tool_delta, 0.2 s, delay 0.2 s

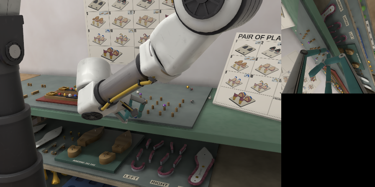R -30 337 814, 30 65 70, -92 40 1, 33, tips 0 -13 200, -38 -22 123, -10 8 200. Base. Camera 361, -1 30 95, 100 3 0

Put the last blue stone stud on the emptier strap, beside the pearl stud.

R440496520493541433496t500504499i500500500m502498499 B500500500
